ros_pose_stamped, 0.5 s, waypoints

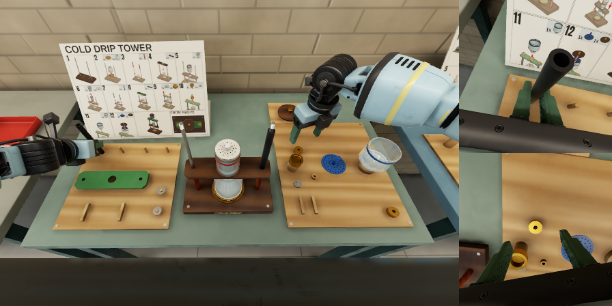R 581 -229 86, 0 1 -100, 35 -94 -1, 73. L 582 426 43, 71 1 -70, 1 -100 0, 14. Base. Head 0 55. Camera 178 0 570, 57 0 -82, 0 -100 0
right_pose: {position: {x: 0.5812, y: -0.2291, z: 0.0857}, orientation: {x: -0.984, y: -0.176, z: -0.001, w: 0.005}}
right_gripper: {position: 0.0730}
left_pose: {position: {x: 0.5823, y: 0.4255, z: 0.0430}, orientation: {x: -0.923, y: -0.005, z: -0.385, w: 0.001}}
left_gripper: {position: 0.0140}
base: {forward: 0.0000, left: 0.0000, turn_left: 0.000}
head: {pan: -0.001, tilt: 0.960}

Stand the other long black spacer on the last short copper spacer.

right_pose: {position: {x: 0.5809, y: -0.2291, z: 0.0859}, orientation: {x: -0.984, y: -0.176, z: -0.001, w: 0.005}}
left_pose: {position: {x: 0.5765, y: 0.4116, z: 0.1154}, orientation: {x: -0.925, y: -0.005, z: -0.380, w: -0.002}}
left_gripper: {position: 0.0000}
base: {forward: 0.0000, left: 0.0001, turn_left: 0.000}
